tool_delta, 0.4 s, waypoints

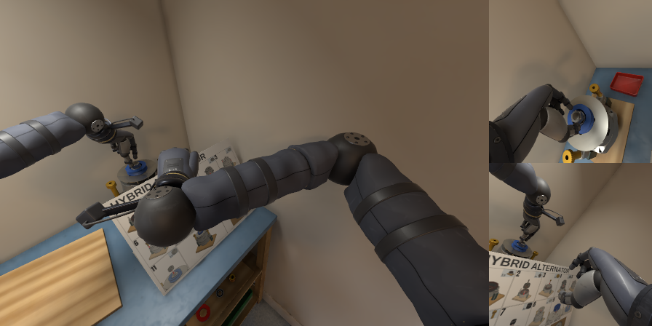R -156 301 345, -12 82 56, -18 -57 80, 32, tips 15 14 124, 15 79 126, 6 44 74, -10 40 66, -21 39 59. L -378 388 532, -1 100 0, 17 0 -98, 18, tips 15 -24 124, 15 -70 125, 6 -44 73, -10 -41 65, -22 -40 57. Base. Camera 617, 0 60 80, 100 0 0

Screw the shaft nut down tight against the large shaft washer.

R499500500500502500499t500500500i500501500m500500500r500500500l500500499 L501499502500501424499t500500500i500500500m500500500r500500501l500500501 B500500500
